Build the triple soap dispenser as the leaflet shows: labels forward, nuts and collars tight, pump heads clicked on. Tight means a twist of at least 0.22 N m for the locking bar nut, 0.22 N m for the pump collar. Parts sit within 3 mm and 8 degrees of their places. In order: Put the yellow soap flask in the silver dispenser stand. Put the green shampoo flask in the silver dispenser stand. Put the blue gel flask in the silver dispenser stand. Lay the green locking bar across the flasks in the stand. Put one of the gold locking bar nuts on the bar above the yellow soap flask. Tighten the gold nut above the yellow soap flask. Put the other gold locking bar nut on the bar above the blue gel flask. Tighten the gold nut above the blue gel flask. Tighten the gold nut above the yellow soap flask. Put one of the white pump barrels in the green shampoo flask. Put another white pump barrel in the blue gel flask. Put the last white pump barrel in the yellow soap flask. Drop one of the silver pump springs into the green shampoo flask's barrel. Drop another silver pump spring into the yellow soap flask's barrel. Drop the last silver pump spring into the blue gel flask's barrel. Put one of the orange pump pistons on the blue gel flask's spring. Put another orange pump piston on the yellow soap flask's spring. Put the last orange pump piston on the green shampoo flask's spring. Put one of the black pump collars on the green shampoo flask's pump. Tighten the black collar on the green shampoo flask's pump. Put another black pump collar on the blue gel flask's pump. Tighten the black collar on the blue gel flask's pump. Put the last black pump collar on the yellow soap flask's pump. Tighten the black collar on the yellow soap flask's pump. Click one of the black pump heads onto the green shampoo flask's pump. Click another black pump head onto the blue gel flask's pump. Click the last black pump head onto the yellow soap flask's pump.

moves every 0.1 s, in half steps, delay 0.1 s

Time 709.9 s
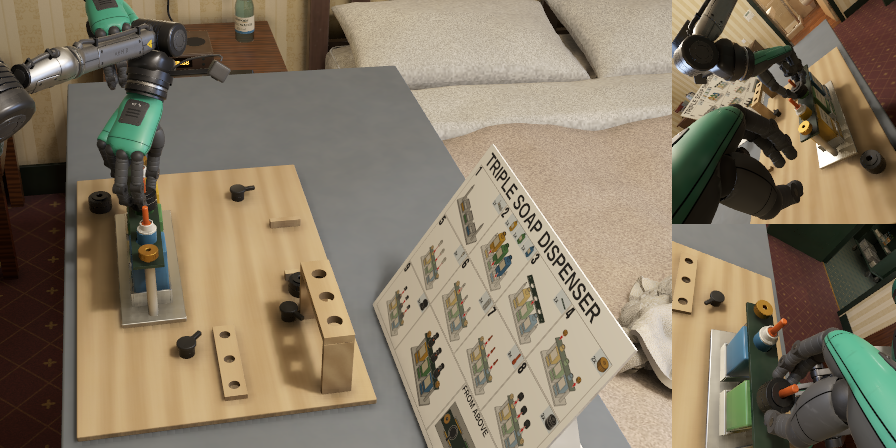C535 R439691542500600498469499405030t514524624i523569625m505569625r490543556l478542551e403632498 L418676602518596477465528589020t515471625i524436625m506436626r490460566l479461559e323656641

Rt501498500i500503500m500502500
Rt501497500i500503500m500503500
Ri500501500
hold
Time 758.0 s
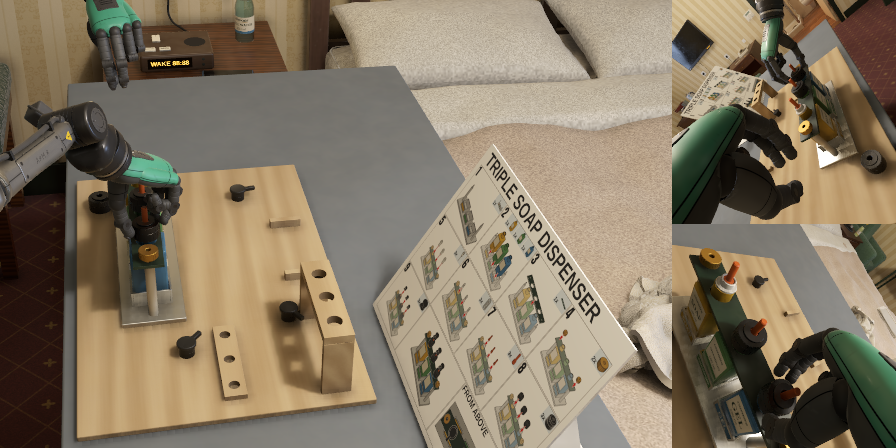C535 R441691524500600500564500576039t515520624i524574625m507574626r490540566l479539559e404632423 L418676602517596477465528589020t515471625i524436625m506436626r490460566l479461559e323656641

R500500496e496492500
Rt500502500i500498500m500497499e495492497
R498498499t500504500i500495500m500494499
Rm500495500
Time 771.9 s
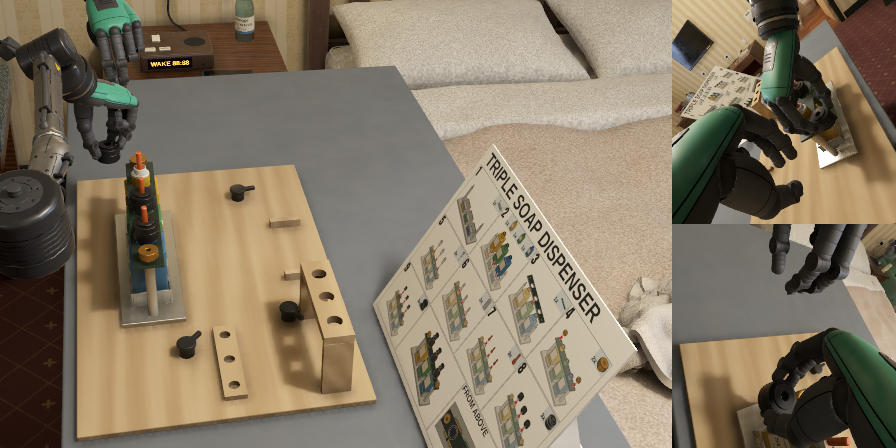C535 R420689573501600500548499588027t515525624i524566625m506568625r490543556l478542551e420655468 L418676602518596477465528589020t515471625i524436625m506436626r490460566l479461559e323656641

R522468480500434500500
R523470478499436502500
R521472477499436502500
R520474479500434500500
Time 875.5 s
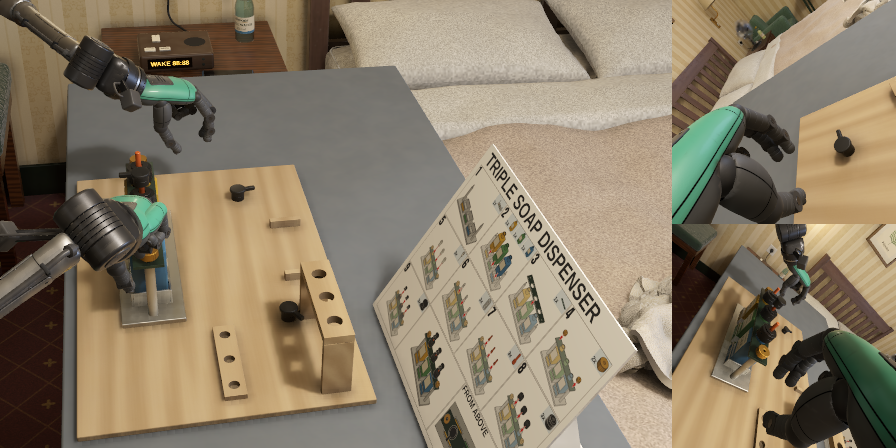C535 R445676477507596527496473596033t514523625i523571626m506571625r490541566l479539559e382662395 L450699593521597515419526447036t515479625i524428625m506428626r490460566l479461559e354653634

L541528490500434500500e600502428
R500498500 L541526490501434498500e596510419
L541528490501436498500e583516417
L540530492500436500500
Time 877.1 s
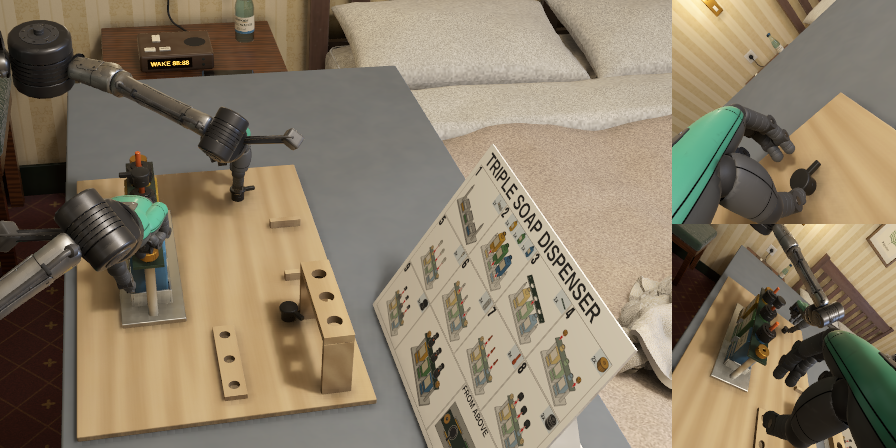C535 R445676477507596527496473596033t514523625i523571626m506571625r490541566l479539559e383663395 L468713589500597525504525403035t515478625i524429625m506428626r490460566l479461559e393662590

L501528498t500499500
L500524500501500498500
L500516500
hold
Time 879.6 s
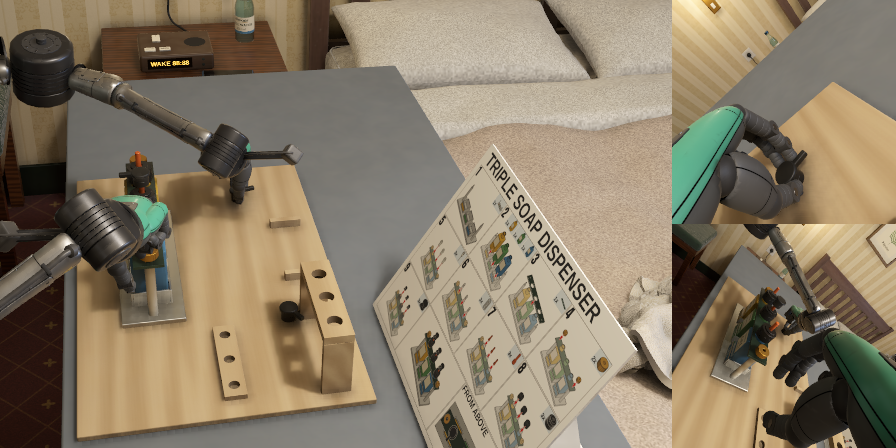C535 R445676477507596527496473596033t514523625i523571626m506571625r490541566l479539559e383663395 L469719589500597526504526403018t515470624i523439625m506437625r490459558l479459552e394666590

Ll500499499
L500496500t500487496m500508497r499499499
Li500505499r499498499
hold
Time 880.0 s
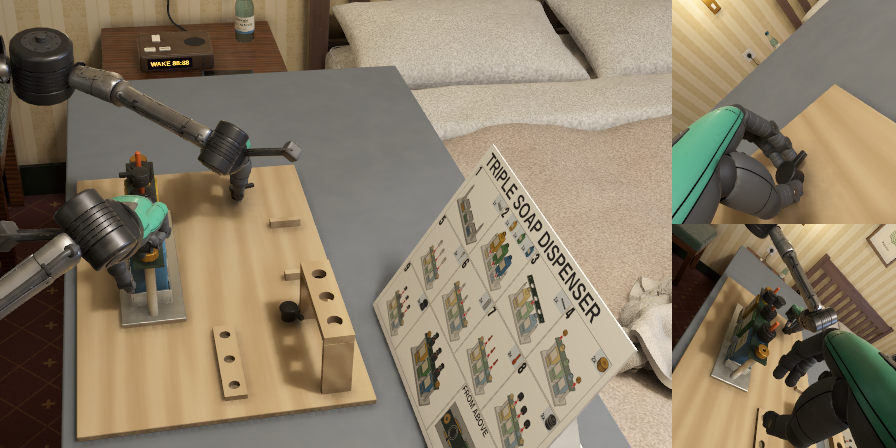C535 R445676477507596527496473596033t514523625i523571626m506571625r490541566l479539559e383663395 L469718589500597526504526403017t515470624i523439625m506437625r490458556l478458551e393665590

L498498499
L498492499500502500500e500488504
L496482498502506501500
L493474496501516503500
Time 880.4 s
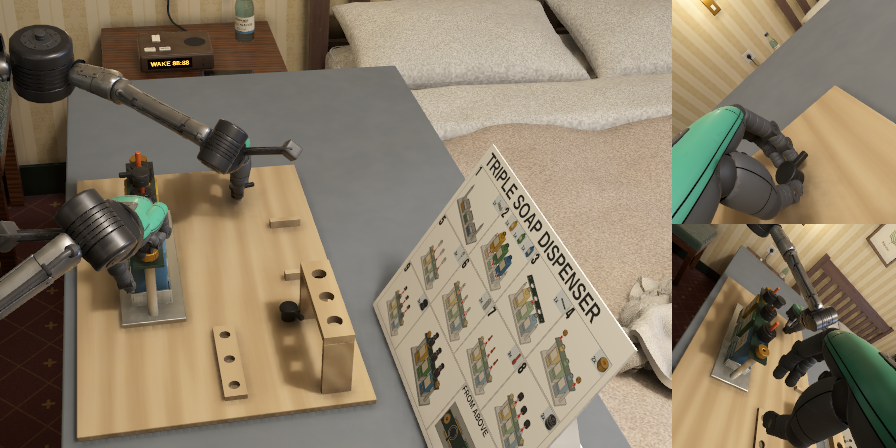C535 R445676477507596527496473596033t514523625i523571626m506571625r490541566l479539559e383663395 L468717589501597526503526403017t515470624i524439625m507437625r490457556l478458551e393664590

L488468492499528502500
L482466486500540500500
L477466484500550500500
L473470479499558502500
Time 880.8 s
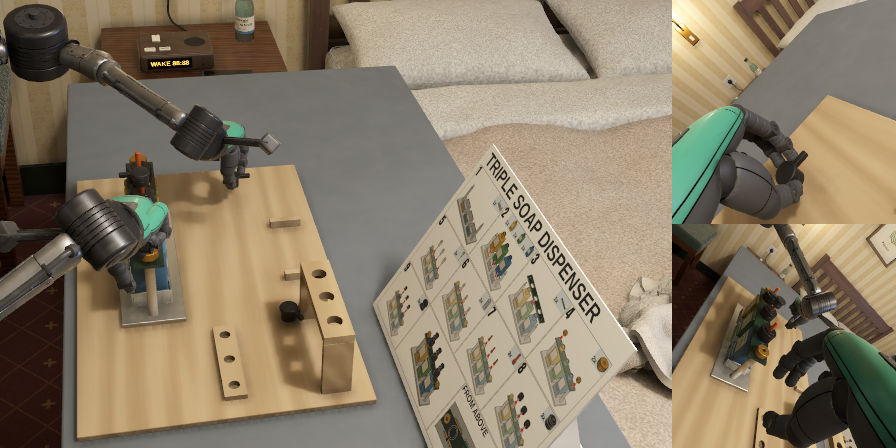C535 R445676477507596527496473596033t514523625i523571626m506571625r490541566l479539559e383663395 L466710586506596526480527406017t515470624i524439625m507437625r490457556l478458551e390660599

L471472478499562502500e454470568
L473472479499564502500e448470566
L473472479499564502500e446478562
L473474479500564500500e439482561
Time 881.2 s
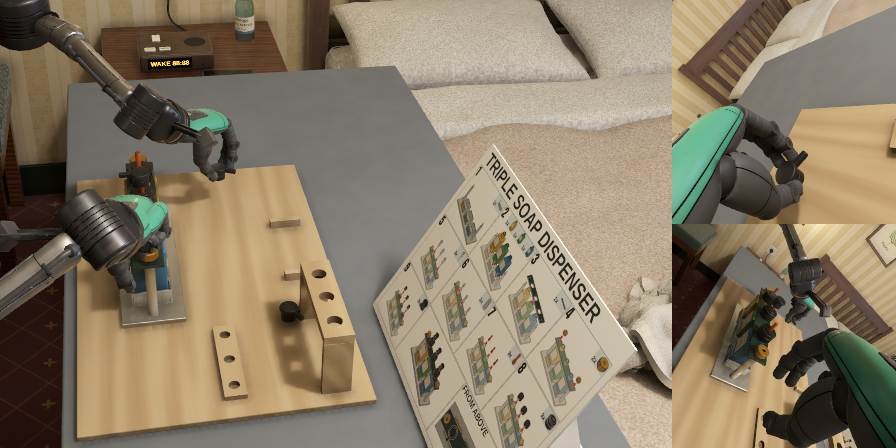C535 R445676477507596527496473596033t514523625i523571626m506571625r490541566l479539559e383663395 L460704582516596521440526424017t515470624i524439625m507437625r490457556l478458551e380653614

L473474479500564500500
L472472481500562500500
L473472482499562502500
L475472483499564502500
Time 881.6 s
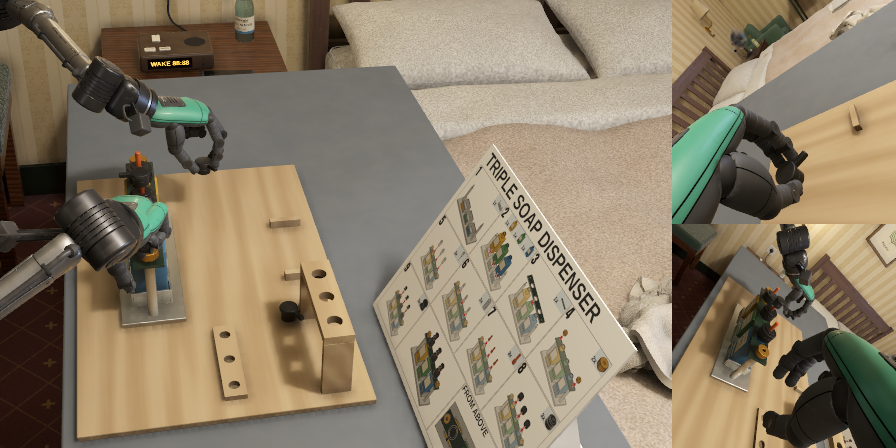C535 R445676477507596527496473596033t514523625i523571626m506571625r490541566l479539559e383663395 L455699577524596513412527460017t515470624i524439625m507437625r490457556l478458551e367651626

L475472483500564500500
L475472483500564500500e436500532
L475472483500564500500e442500526
L475472483498564499500e450498519
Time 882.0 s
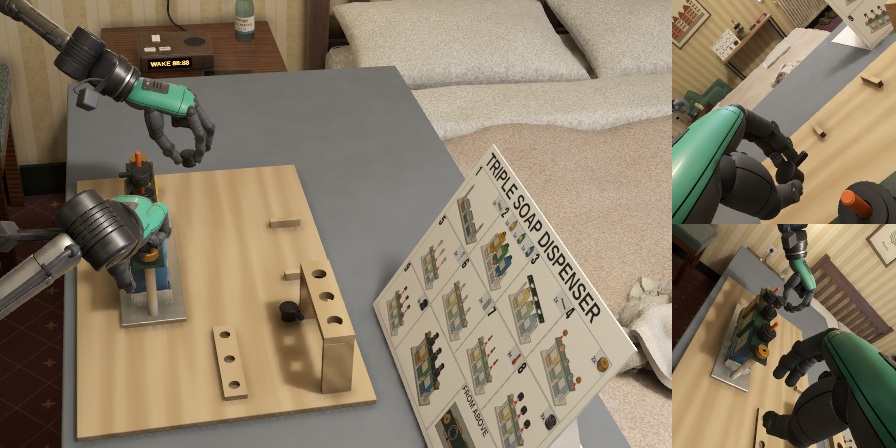C535 R445676477507596527496473596033t514523625i523571626m506571625r490541566l479539559e383663395 L449693573526596502404526504017t515470624i524439625m507437625r490457556l478458551e353652634

L476470485498564499500m499509496e459502515
L478472486499564502500e472504510
L479472485499564502500e483504507
L480472485498562499500
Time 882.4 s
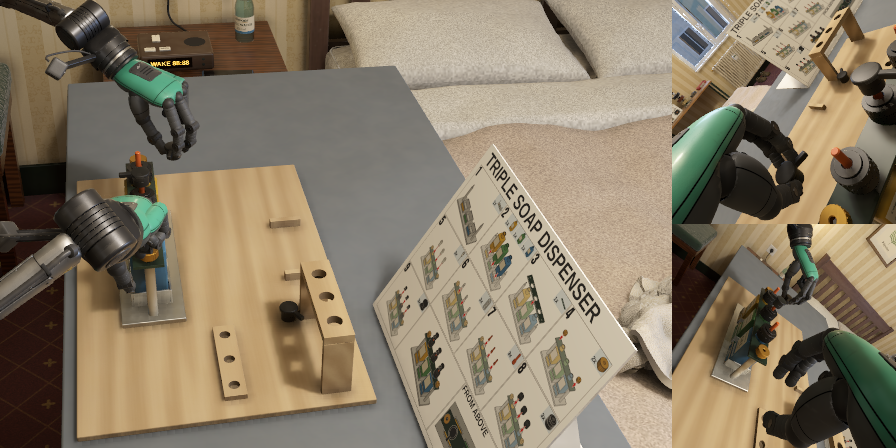C535 R445676477507596527496473596033t514523625i523571626m506571625r490541566l479539559e383663395 L444687569524597491416526548017t515471624i524439625m506437625r490457556l478458551e344652637

L479472485498562499500
L480474483497564501500
L481474481497566501500
R500500500 L481478484497566501500
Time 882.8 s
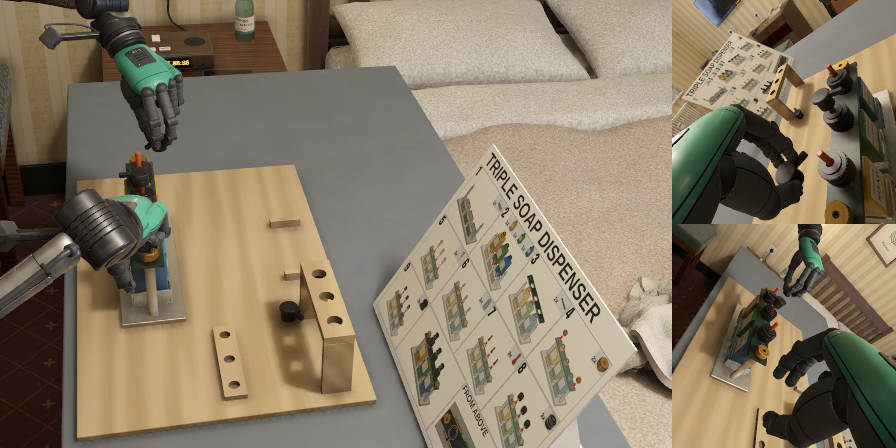C535 R445676477507596527496473596033t514523625i523571626m506571625r490541566l479539559e383663395 L439681565519596480446527580017t515471624i524439625m506437625r490457556l478458551e346653637

L480480483499564502500
L481484481499564502500e552502477
L482488482498562499500e554500474
L486494484497554501500e547500475
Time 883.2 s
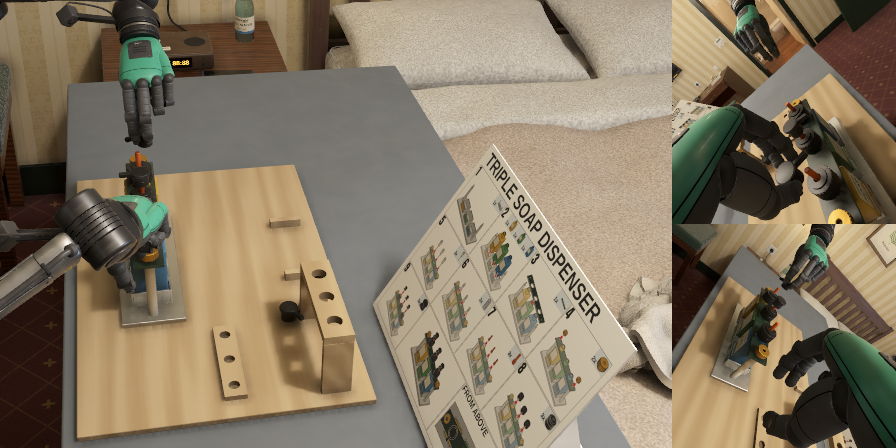C535 R445676478507596527496473596033t514523625i523571626m506571625r490541566l479539559e383663395 L434678561509596474487527595017t515471624i524439625m506437625r490457556l478458551e355655634

L489500487499542502500
L491504491501528503500
L494504495500516500500
hold
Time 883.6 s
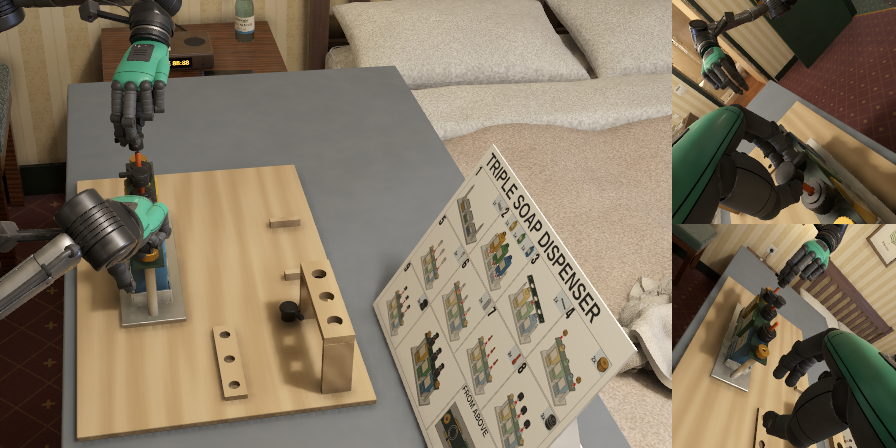C535 R445676477507596527496473596033t514523625i523571626m506571625r490541566l479539559e383663395 L432678559501596472513528595017t515471624i524439625m506437625r490457556l478458551e363655629

L500502500
hold
hold
L500500500504502502500
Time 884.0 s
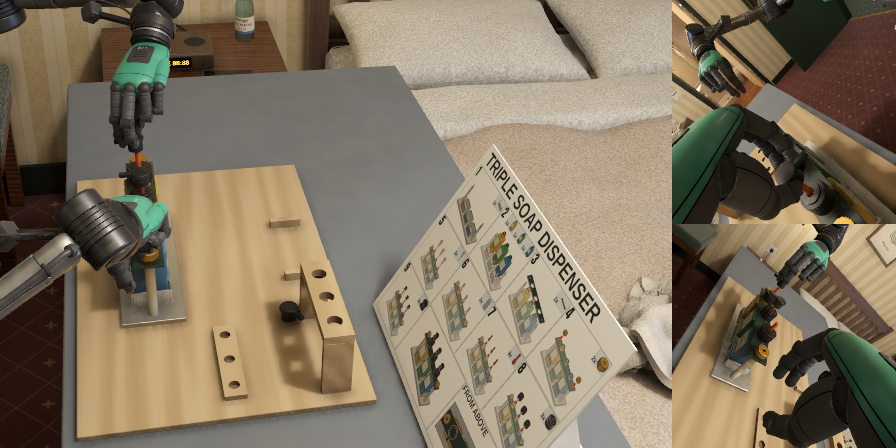C535 R445676477507596527496473596033t514523625i523571626m506571625r490541566l479539559e383663395 L432678559501596472515528595017t515471624i524439625m506437625r490457556l478458551e364655629

L503502499513504509500
L505504496522504514500
L505508496518504509500
L501510498
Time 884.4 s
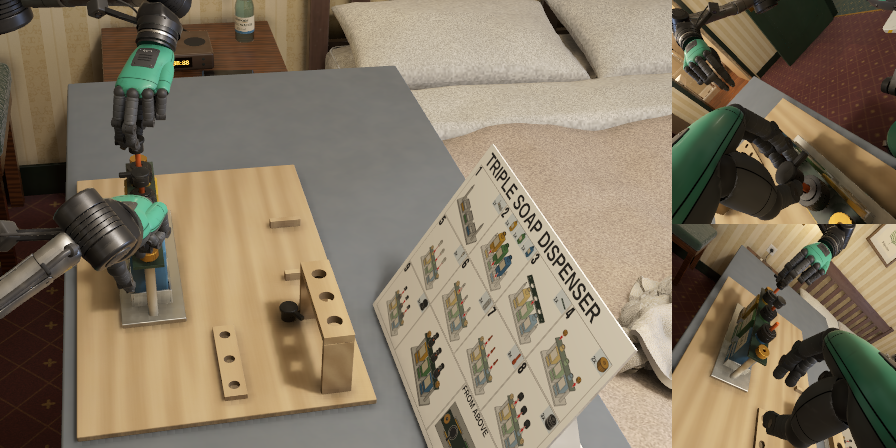C535 R445676477507596527496473596033t514523625i523571626m506571625r490541566l479539559e383663395 L432679559494598482516519597017t515471624i524439625m506437625r490457556l478458551e368654626

hold
L499502502
hold
hold
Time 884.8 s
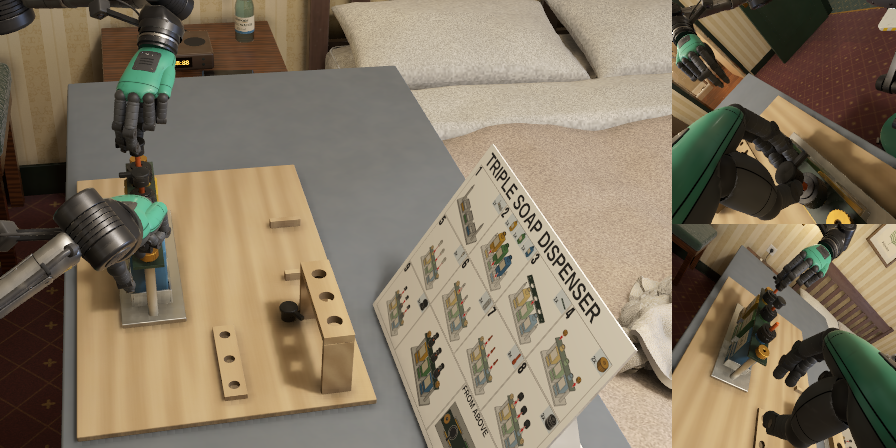C535 R445676478507596527496473596033t514523625i523571626m506571625r490541566l479539559e383663395 L432680559494598483516518597017t515471624i524439625m506437625r490457556l478458551e369653625

L500506500492500503500t500485496i499506498m500510496
L501510503484500505500t501480494i498508497m500512495
L500514504487500504500t501479493m500513494
L499516502
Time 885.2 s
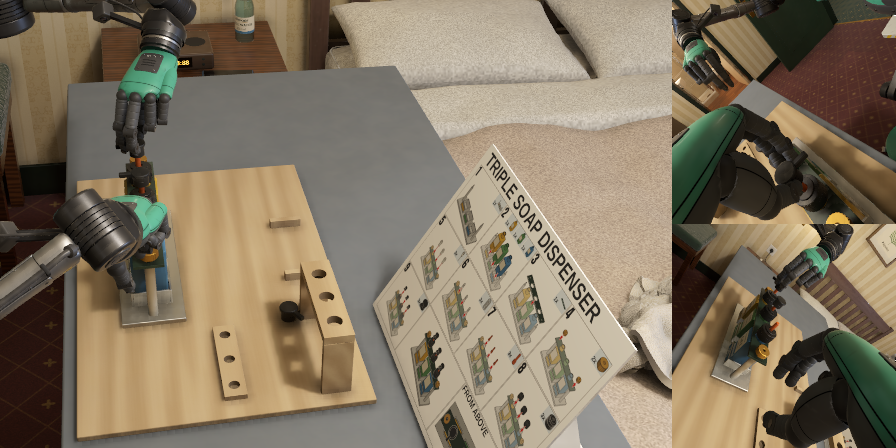C535 R445676477507596527496473596033t514523625i523571626m506571625r490541566l479539559e383663395 L432681559492597476516525596017t515470624i524440625m507437625r490457556l478458551e369655625

L500516500i499508497m499511495
L501516498
hold
hold
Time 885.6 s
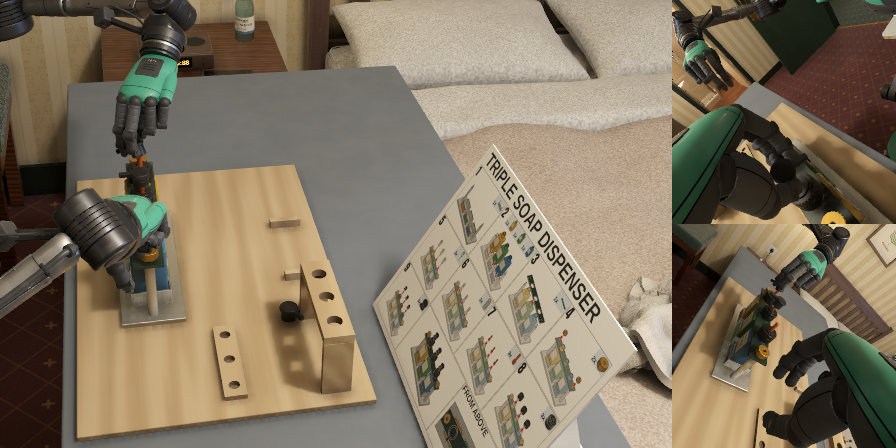C535 R445676477507596527496473596033t514523625i523571626m506571625r490541566l479539559e383663395 L432683559491597476516526595011t516467623i523442624m506439624r490457556l478458551e368657626

L502498501t500485496m499510496
L502492501
Li499502500m500501501
Lt500501501i500501501m500497503
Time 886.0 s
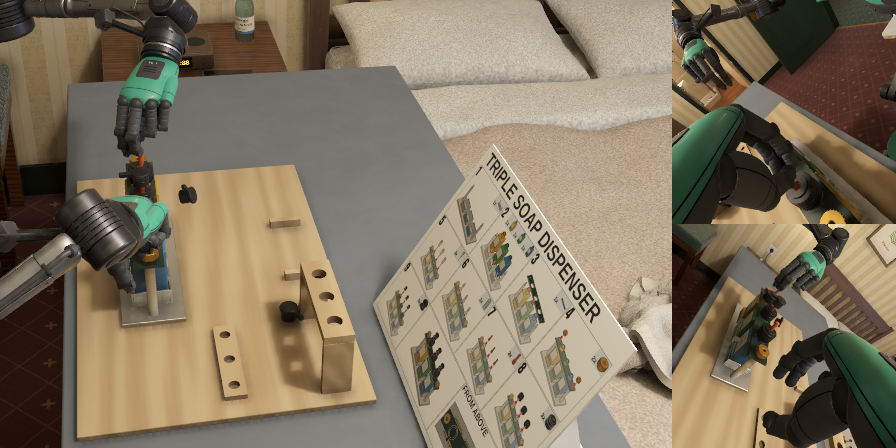C535 R445676477507596527496473596033t514523625i523571626m506571625r490541566l479539559e383663395 L432683559491597476516526595000t516455621i523445623m506449620r490457556l478458551e368657626

Lt500502501
Lt499508503i501497501m501496503r500503510l501503509
Lt499503503i501501501m501500502
hold
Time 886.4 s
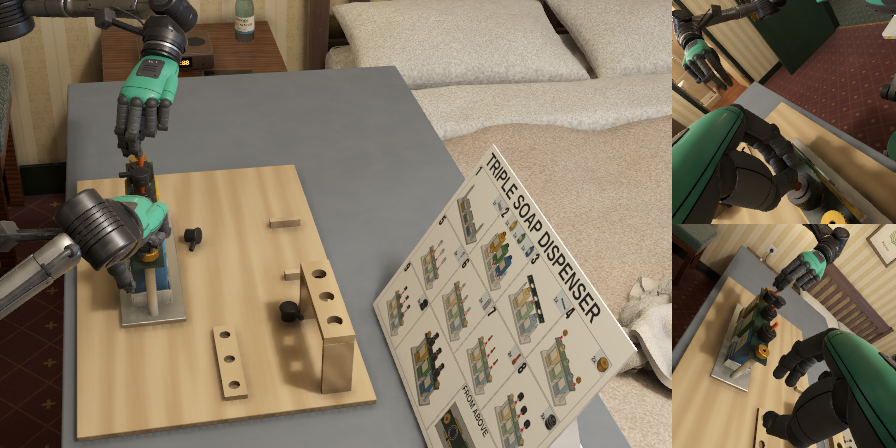C535 R445676477507596527496473596033t514523625i523571626m506571625r490541566l479539559e383663395 L432683559491597475516526595000t516459623i523444624m506444624r490460561l479461556e368657626

Lt499498501i500503501m500504501
Lt499497500i500504500m500504500
Lt500494498i499503499m500502499
Rt500498500i500503500m500499500 Lt501487495i498505497m499504497r500499498l500500498
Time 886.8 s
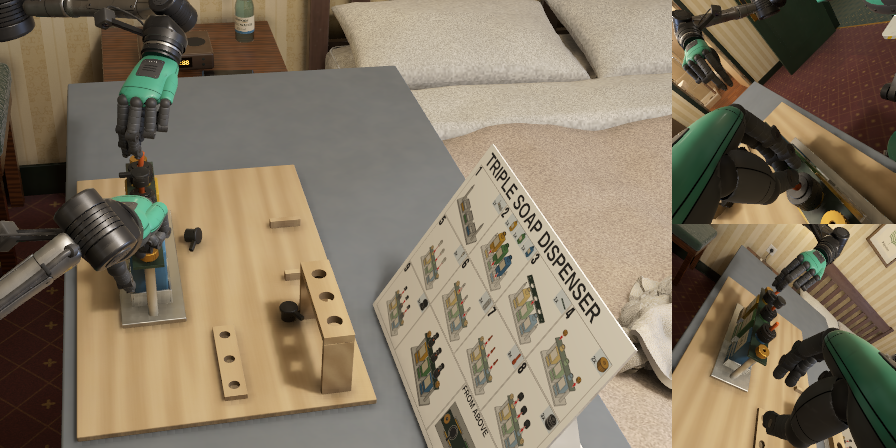C535 R445676477507596527496473596033t514523625i523571626m506571625r490541566l479539559e383663395 L432683559491597475516526595000t515459625i524447626m507448625r490460566l479461560e368657626

Rt500490501i498513502m499487492 Lt502482493i498507497m499507496r500500497l501500497
Rt500477501i496525501m499476475
Rt501471498i494526498m500478461 Lt502486494r500500497l501499497
Rt501476497i494520496m501487465 Lr500500497
